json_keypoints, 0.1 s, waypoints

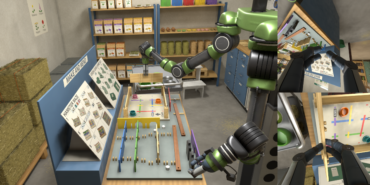R 545 -680 1085, 0 11 -99, 4 99 11, 0, tips 0 -7 144, 12 9 146, -12 9 146. L 405 465 1119, 46 -50 -73, 67 74 -8, 13, tips 0 15 146, 12 -14 146, -12 -15 147. Base. Camera 581 1106 1710, 2 -91 -40, -100 0 -4
{"right": {"points": [545.0, -692.6, 1203.8, 544.8, -689.8, 1083.4, 545.6, -669.9, 1085.6], "thumb": [0.0, -7.4, 143.9], "index": [11.5, 8.8, 145.9], "middle": [-11.5, 8.7, 145.8]}, "left": {"points": [349.5, 525.0, 1207.2, 416.1, 477.1, 1118.1, 394.2, 453.2, 1120.6], "thumb": [0.0, 15.2, 145.5], "index": [11.5, -14.3, 146.4], "middle": [-11.5, -14.5, 146.7]}, "base": [0.0, 0.0, 0.000]}

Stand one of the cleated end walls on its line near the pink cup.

{"right": {"points": [545.1, -693.5, 1195.6, 545.1, -691.5, 1075.2, 545.9, -671.6, 1077.2], "thumb": [0.0, 23.7, 123.8], "index": [11.5, -18.7, 129.9], "middle": [-11.5, -17.6, 130.6]}, "left": {"points": [349.6, 526.3, 1206.5, 416.4, 478.4, 1117.6, 394.2, 454.1, 1120.1], "thumb": [0.0, 15.1, 145.3], "index": [11.5, -15.3, 146.8], "middle": [-11.5, -14.9, 146.9]}, "base": [0.3, 0.1, 0.000]}
